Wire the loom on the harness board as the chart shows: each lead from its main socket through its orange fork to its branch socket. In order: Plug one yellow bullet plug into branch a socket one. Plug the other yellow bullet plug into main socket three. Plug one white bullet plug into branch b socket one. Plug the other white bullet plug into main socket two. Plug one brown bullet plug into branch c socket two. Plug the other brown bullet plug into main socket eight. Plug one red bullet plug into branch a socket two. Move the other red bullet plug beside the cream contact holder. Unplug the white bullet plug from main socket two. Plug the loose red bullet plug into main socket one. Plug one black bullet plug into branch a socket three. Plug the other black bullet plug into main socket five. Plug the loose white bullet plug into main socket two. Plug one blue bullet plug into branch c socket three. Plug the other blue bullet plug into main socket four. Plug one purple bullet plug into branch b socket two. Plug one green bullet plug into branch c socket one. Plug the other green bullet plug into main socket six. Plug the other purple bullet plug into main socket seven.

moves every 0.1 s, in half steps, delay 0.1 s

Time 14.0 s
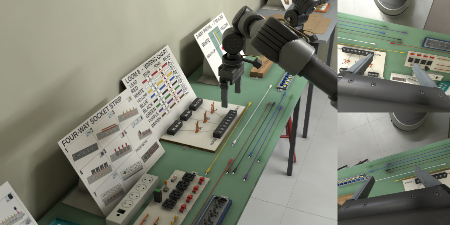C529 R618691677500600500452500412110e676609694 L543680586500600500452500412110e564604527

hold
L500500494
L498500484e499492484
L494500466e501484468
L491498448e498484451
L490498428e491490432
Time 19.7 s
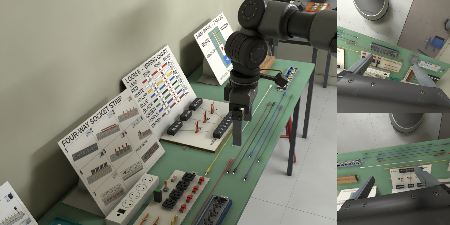C529 R593656662500600500470500405110e644575689 L541646472500600500470500405110e593573435

B504500574
B505500577
B505500583
L502500499 B505500585
L502500499 B505501587
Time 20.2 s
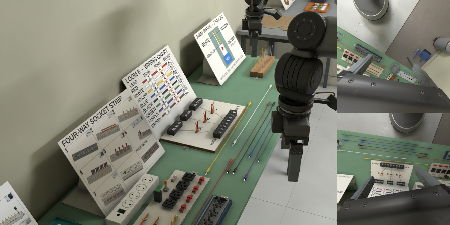C529 R564657634500600500497500400110e604575673 L565646436500600500497500400110e627573415

B505501587
B505501588
B505500585
B506500584
R500500500 B505500582
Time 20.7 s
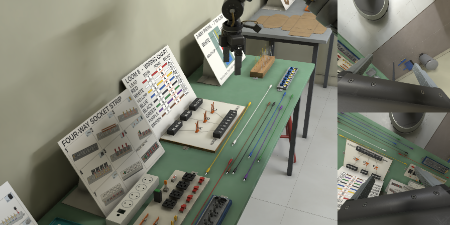C529 R542657594500600500527500404110e568575643 L603646406500600500528500404110e669573405

B505500578
B504500572
L501498502 B504500566
B504500561
R501500504 B504500554
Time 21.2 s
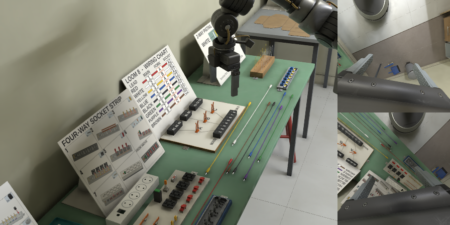C529 R533657555500600500552500414110e546575612 L642646391500600500552500415110e704573406

R499500504 B503500547
L498500501 B502500539
B502500530
L499498502 B502500521
R499500502 B501500512
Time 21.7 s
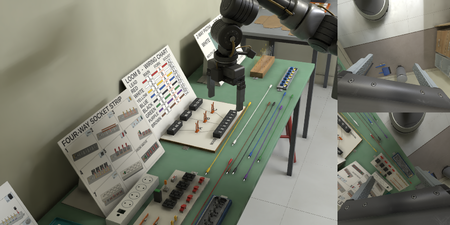C529 R533656534500600500564500423110e538575594 L664646387500600500564500423110e721573410

L494500502 B502500504
R499500504 B511500500
B526500499
B541500500
B552500501
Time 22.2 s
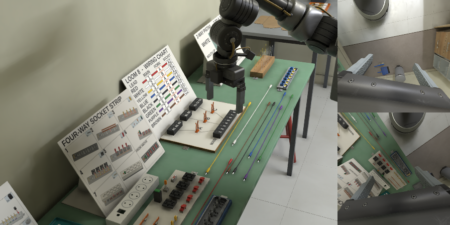C529 R529656530499600499564500424110e531575587 L661645384499600500565500424110e714573404

B559500501
B562500501
B559500500
B552500500
L505496505 B541500500
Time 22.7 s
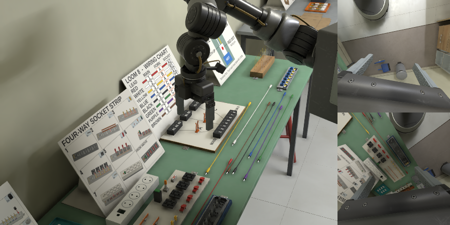C529 R504657509500600500565500424110e508575568 L637646362500600500565500424110e692573385

B527500500
B513500500
B503500496
B500500489
B500500480
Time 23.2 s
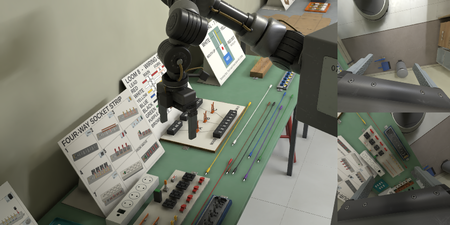C529 R497657503500600500564500423110e503575564 L629646356500600500565500424110e685573380

L494500500 B501500472
B502500464
B503500456
R499500504 L499500502 B503500450
B503500445
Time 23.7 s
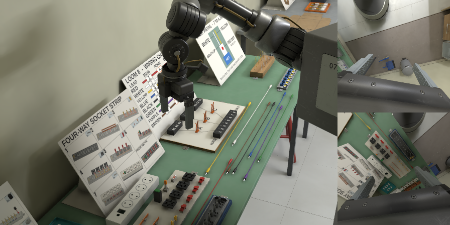C529 R495657520500600500554500416110e509575582 L608646358500600500555500416110e665573374

L501498504 B503500439
B503500432
B503500426
B504500423
L499498502 B505500420
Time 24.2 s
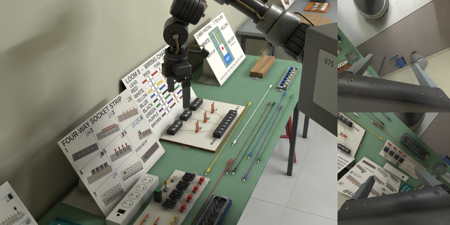C529 R498657553500600500533500406110e527575611 L570646369500600500534500406110e627573372

B505500416
R501500502 B504500413
B504500413
B505500412
B505500411
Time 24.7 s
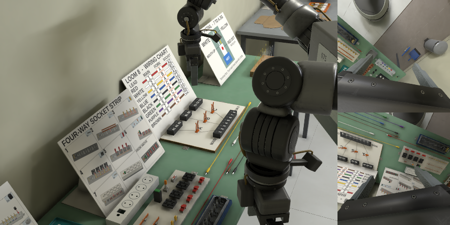C529 R513657593500600500503500400110e559575639 L526646396500600500504500400110e580572381

B505500412
B504500414
B504500417
B504500419
B505500423
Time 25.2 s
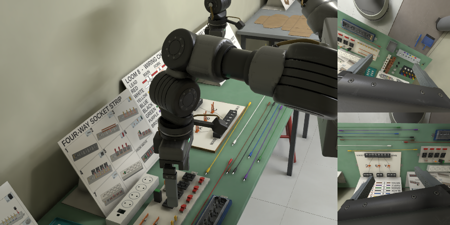C529 R540657626500600500473500404110e597575657 L492646435500600500473500404110e540572404

B504500427
B504500434
B503500439
B503500446
B503500451
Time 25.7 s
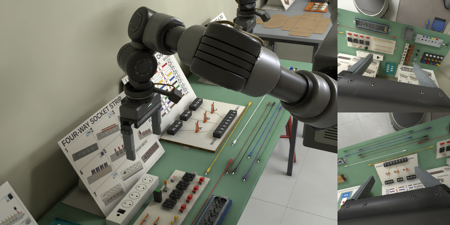C529 R567657647500600500450500413110e629575662 L474646472500600500451500413110e514572430

R499500498 L501500498 B503500460
B502500466
L499500496 B501500474
R499498498 L501500496 B501500482
R499498496 L503500495 B501500491
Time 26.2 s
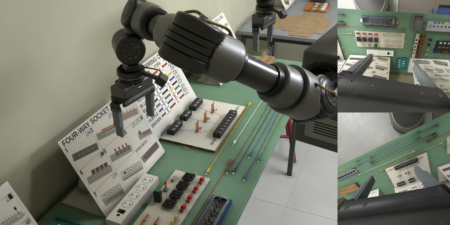C529 R583657654500600500440500420110e644575662 L469646493500600500440500420110e504573444

hold
hold
hold
hold
hold
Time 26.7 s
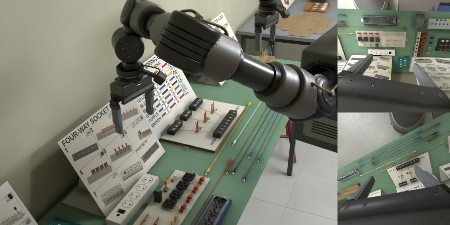C529 R584657654500600500439500421110e644575662 L469646494500600500439500421110e504573444

hold
R500500500500498500500
R496504499501494502500
R492508500501488502500
R490510503501482504500
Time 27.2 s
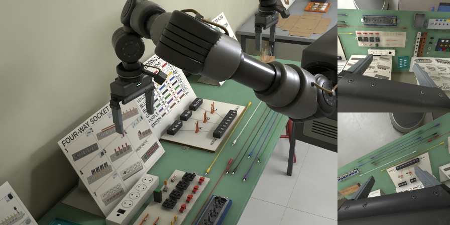C529 R583657654499600500441500419110e644576662 L469646494500600500439500421110e504573444

R488514503501476504500
R484518502502468506500
R480522502502462508500
R475526501505458509500
R471528502505452509500
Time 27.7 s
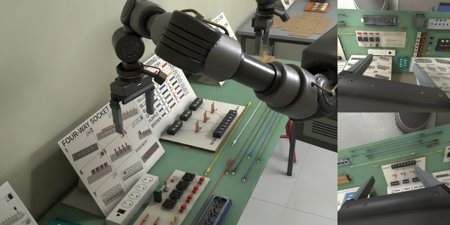C529 R579662655494600501465499406110e642579664 L469646494500600500439500421110e504573444

R471530500507446510500
R468532499508442512500
R466536499510438512500
R463538500512436513500
R462538496515432515500
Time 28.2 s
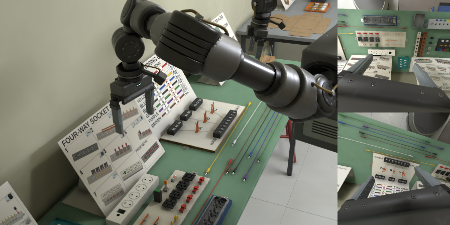C529 R571670655484599502515505401110e639585666 L469646494500600500439500421110e504573444

R461538495515430515500e492538515
R461538495517428516500e492542515
R461540495521428517500e494542514
R461538495524428518500
R461536495526428518500
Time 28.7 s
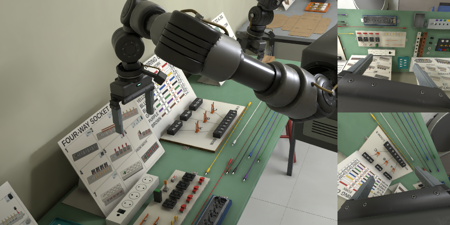C529 R561681653470595503568524431110e637595669 L469646494500600500439500421110e504573444

R463536494530430516500
R465536493534430515500e493542510
R467534493534434515500e497544511
R469532492536436517500e501542510
R473530493537440514500e503542510
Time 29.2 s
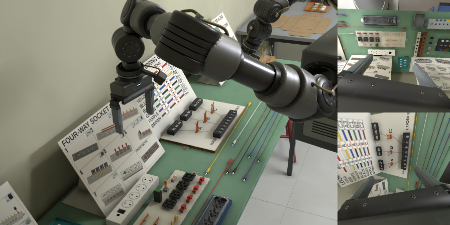C529 R551690652454589505588546492110e635605672 L469646494500600500439500421110e504573444

R476530495539442514500
R478526496539446512500
R480526497541450511500
R483522499540454509500e499536504
R487524498541456507500e505544505
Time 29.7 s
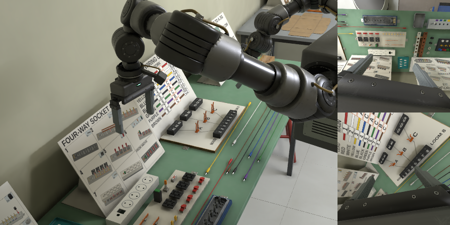C529 R545697651442581509573547550110e634614673 L469646494500600500439500421110e504573444

R487520499540460507500
R492520500539464505500
R494518502537468504500e503528503
R496516501534472501500e502528501
R497514503530476502500e505524503
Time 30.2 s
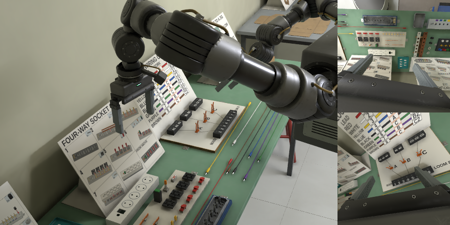C529 R543702651435574515549526583110e635622674 L469646494500600500439500421110e504572444

R499514502527480501500e504526501
R499510504525482499500
R501510502520486498500
R499506502517488501500
R501506502513492501500
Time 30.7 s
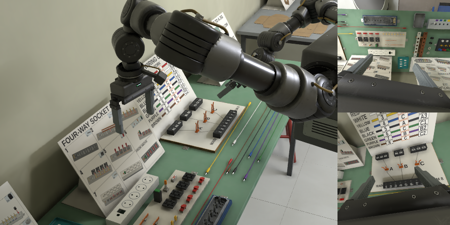C529 R542705652432571520534506594110e635627674 L469646494500600500439500421110e504573444

R502504501510494499500
R502502499
Re505508503
hold
hold
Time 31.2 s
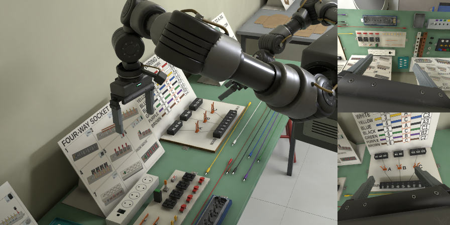C529 R542706652432570522531500595110e636628674 L469646494500600500439500421110e504573444

hold
hold
R499500496498502499460
R498502492496504499460
R496502485493508496460
R494504479490512495460
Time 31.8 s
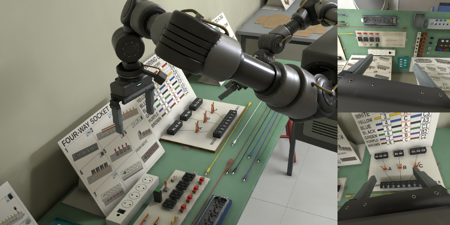C529 R542706651432570522533502594086e633628673 L469646494500600500439500421110e504573444

R492504471486516494460
R492508465481520491460
R490508459478524490465
R487510454476526488500
R488510451475528486500
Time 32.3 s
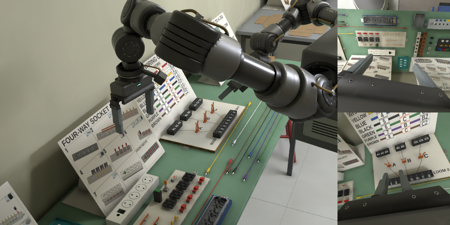C529 R540708642441578521549514586016e619625669 L469646494500600500439500421110e504573444

R488508451473528487500
R488508451474528489500
R488510451474528489500
R488512451475528486500e446496470
R490512449475528486500e451500468
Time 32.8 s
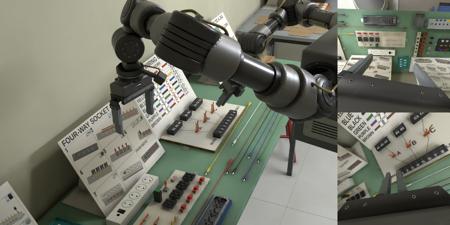C529 R537710630455588514570525567015e605624661 L469646494500600500439500421110e504573444

R488512449474528489500e461504474
R488514449474528489500
R488516451474526489500
R490518449474526489500
R488518449474526489500
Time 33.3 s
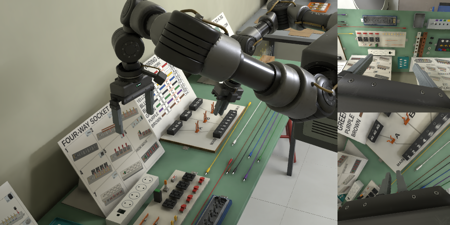C529 R534714617467594503587529541015e596628655 L469646494500600500439500421110e504573444

R488518449476528488500
R487520448474528489500
R487518448474528489500
R486518450474528489500
R485518448474526489500
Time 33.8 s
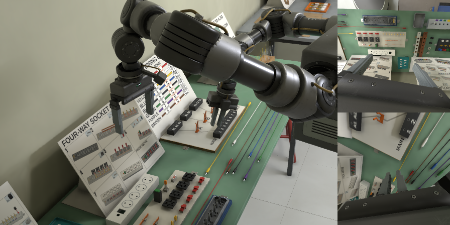C529 R530719603476596488596526511015e590635649 L469646494500600500439500421110e504573444

R487520448474526489500
R487518448474528489500
R485518448474528489500
R485518448474528489500
R486520452476526488500
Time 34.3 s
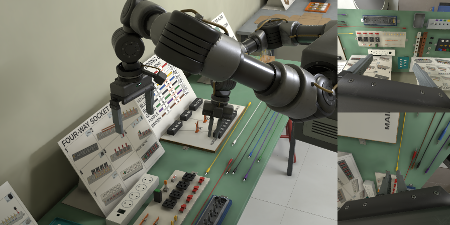C529 R526724590481594471597514482015e587645644 L469646494500600500439500421110e504573444

R487520456478524490500
R489522462481520493500
R491522469484516494500
R494520479488512495500
R496518485493508498500
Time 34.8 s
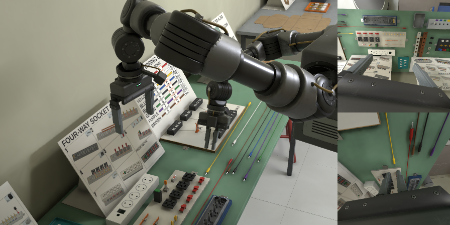C529 R523730580482589459593502463015e587653640 L469646494500600500439500421110e504573444

R497514490496504499500
R499510496
hold
hold
hold
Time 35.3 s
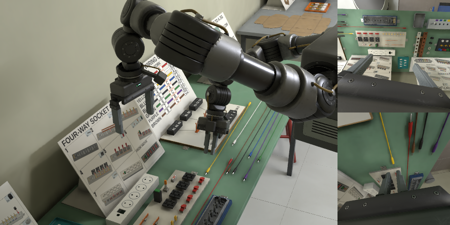C529 R523732578481588457592500461015e587655639 L469646494500600500439500421110e504573444

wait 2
R500504500496500501500e504498505
R500508500493502504500
R500516500487502506500
R499520496481502507500
R499528496476502511500
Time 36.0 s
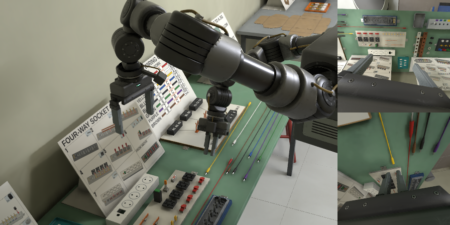C529 R523735578479585451592500460015e590659641 L469646494500600500439500421110e504573444

R498532494474502512500
R498536494476502511500
R498536492482502509500
R496534493489502505500
R496530493
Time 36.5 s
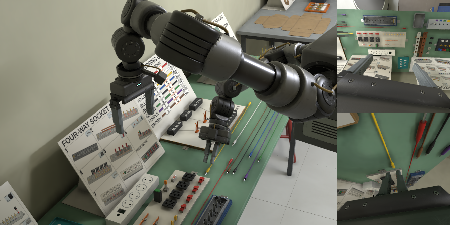C529 R522743576471572437591500459015e597670640 L469646494500600500439500421110e504573444

R498524494498500501500
R499518496
R499512498
R500508500
hold
